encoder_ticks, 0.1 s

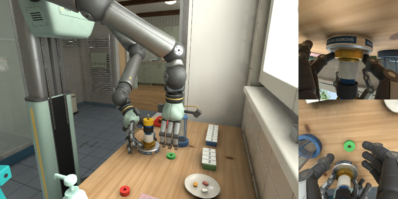R joints 73 2 -120 38 -57 12 -136, 624 -110 73, -1 0 -100, 0 -100 0, 58, tips 0 -39 145, 23 36 146, 0 37 147, -23 36 146. L joints 43 12 -113 76 25 -46 -17, 512 -87 35, 70 -34 -62, 43 90 0, 52, tips 0 37 144, 23 -78 145, 0 -33 146, -23 -78 145. Torso joints 902. Base. Camera 773 -702 385, -36 90 -25, 93 38 0
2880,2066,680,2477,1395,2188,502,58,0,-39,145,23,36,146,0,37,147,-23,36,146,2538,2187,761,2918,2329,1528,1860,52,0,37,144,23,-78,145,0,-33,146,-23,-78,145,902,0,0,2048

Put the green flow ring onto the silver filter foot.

2844,2027,651,2390,1419,2219,484,58,0,-39,145,23,37,146,0,37,147,-23,37,146,2536,2185,760,2914,2326,1529,1861,37,0,5,134,23,-78,145,0,12,127,-23,-78,145,902,0,0,2048
